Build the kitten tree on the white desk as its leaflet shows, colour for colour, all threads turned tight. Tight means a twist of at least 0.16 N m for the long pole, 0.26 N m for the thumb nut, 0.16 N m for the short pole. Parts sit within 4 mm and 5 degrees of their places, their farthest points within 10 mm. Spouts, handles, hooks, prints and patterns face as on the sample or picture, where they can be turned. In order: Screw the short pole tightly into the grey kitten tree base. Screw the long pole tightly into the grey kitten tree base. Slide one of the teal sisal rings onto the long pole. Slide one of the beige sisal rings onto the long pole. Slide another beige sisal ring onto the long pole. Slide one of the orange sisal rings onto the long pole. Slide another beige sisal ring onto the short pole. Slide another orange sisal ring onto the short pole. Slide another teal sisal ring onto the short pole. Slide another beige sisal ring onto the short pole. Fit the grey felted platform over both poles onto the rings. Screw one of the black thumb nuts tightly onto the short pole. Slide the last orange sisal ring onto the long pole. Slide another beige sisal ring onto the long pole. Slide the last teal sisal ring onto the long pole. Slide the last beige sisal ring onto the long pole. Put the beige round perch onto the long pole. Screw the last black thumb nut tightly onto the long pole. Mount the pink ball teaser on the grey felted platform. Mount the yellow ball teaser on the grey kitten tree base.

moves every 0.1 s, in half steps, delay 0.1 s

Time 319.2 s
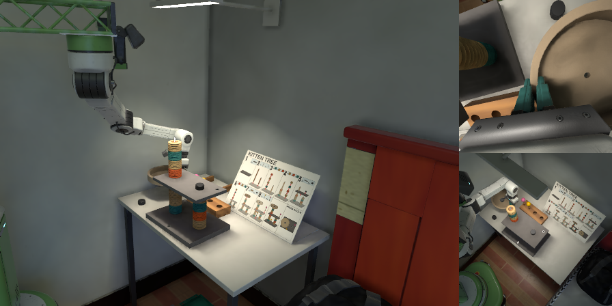C518 R439672657484598487436500577012e383588621

R538392494500468500500
R536392494500468502500
R534392493500468500500e503462521
R532392493500470500500e505460522
R530390496500470500500e508460520
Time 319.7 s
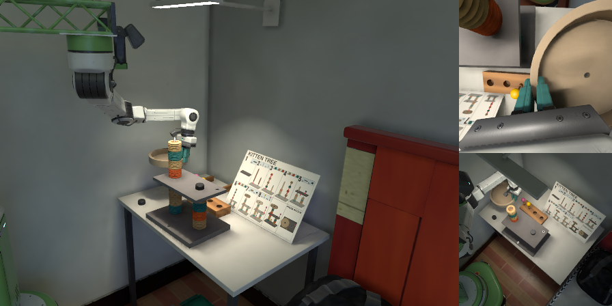C518 R449641655489598483415500552012e382577627

R530390496500468500500e510460519
R525390499500468500500e507448522
R523392499500468502500e504426528
R522392495500468502500e502418527
R521394488500466502500e499418522
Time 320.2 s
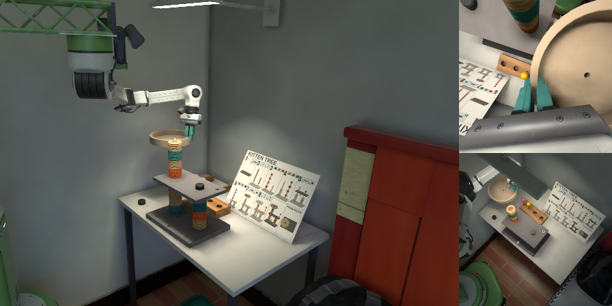C518 R456612654495598480403500525012e383562633

R522408474500464500500e497434516
R523426460500462500500e493446511
R525448442500462500500e493470505
R524464429500464502500e496490501
R525484415500464502500e494506499
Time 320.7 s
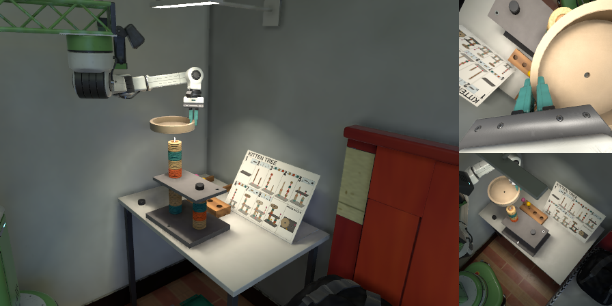C518 R461595644502598480400500494012e382551635

R522500409500466502500
R517508422500472500500
R512510445498482500500
R506506473498492502500
R502502490
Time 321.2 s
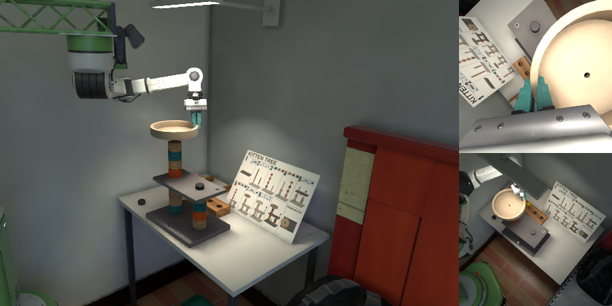C518 R466596626507598481405500470012e381555634

hold
hold
hold
R498508502
R498516502
R498516500
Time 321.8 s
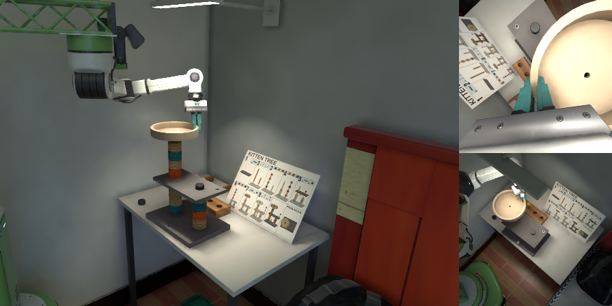C518 R466598626506598480405500470012e382556634

R498512500
R500508500
R500508500
hold
hold
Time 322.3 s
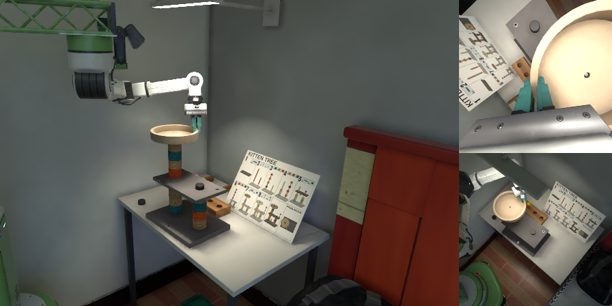C518 R466601626506598480405500470012e381558634

hold
R500506500
R500514500
R498518500
R498516500
R498510500e498500500
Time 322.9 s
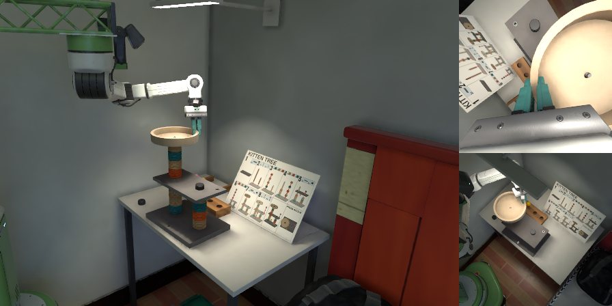C518 R466604626506598480405500470012e381560633

Re500492502
hold
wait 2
R500500498500500500530
hold
hold
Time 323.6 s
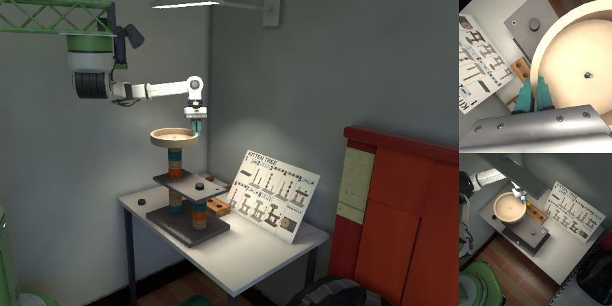C518 R466605626506598480405500470012e381559633

hold
hold
hold
hold
hold
